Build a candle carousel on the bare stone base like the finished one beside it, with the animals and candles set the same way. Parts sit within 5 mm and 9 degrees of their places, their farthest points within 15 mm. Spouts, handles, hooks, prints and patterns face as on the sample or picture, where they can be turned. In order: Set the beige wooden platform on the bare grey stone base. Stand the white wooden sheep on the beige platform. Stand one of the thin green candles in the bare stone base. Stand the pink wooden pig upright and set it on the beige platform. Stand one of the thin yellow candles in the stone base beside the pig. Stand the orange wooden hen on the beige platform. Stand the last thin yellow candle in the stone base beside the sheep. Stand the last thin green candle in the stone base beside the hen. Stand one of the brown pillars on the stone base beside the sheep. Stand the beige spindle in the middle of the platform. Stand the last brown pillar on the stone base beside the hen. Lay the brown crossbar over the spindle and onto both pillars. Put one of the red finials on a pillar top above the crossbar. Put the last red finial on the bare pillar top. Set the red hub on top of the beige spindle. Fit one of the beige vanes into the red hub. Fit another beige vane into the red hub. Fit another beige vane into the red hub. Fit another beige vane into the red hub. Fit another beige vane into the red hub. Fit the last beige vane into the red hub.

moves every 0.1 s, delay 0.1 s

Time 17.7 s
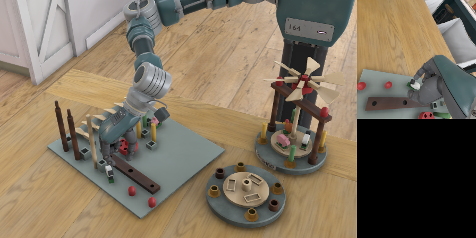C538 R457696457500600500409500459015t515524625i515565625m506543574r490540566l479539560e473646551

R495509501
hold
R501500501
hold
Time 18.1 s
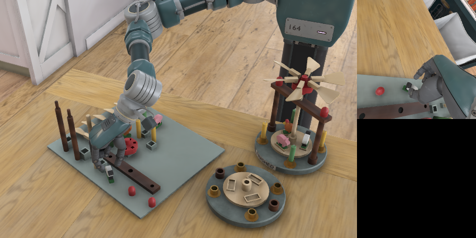C538 R453700458499600501407500463013t515527625i515566625m506543574r490540566l479539560e474647550

hold
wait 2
R502499500
hold
hold
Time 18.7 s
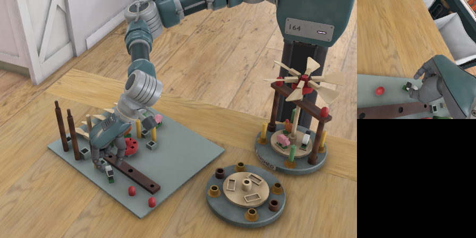C538 R453700458499600501407499463013t515527625i515566625m506543574r490540566l479539560e473647550

hold
R500507501500501500500
R500513501500502500500t500504500i500498500
R501515501t500506500i500495500
R501513500
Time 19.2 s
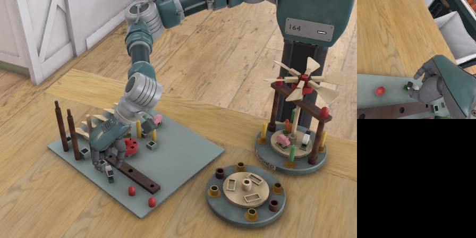C538 R453703458499600501407500464012t515528625i515566625m506543574r490540566l479539560e474648550

R501508500t500506500i500495500
Rt500505500i500495500
R502500501t500505500i501495500
Rt500503499i500497499
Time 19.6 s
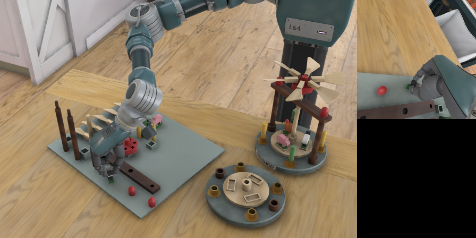C538 R452706458499600501407499464002t515535625i515560626m506543574r490540566l479539560e474649549

Rt501508497i501493497m500500499r500500499l500500499
Rt501513495i502488495m500500497r500500497l501500497
R501498500t501515494i502486495
R504490500500502500500t501514495m500500497r500500497l501501497
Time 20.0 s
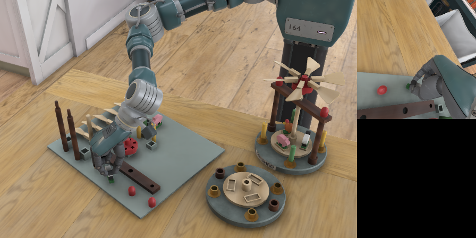C538 R453706458499600501407499464000t515536624i516559625m506544573r490540564l479539558e474649550

R510481499500504500500m500500497r500500497l501500497
R524476497500507501500m500500497l500500498
R538477495500509501500m500500497r500500497l500500498
R547481492500510500500
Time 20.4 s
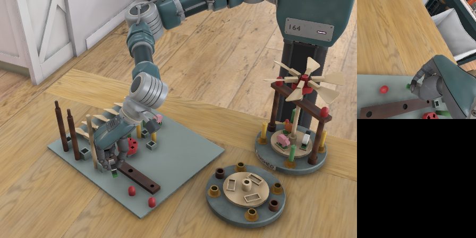C538 R457700457499600501405499470000t515537624i516559625m506544569r490540561l479539555e474648547

R551486492500511500500m500500497r500501497l500501498
R553490492500512500500e512495468
R553492492500511500500m500500497l500501498e512486466
R553494492500511500500m500500497r499501499e514478463
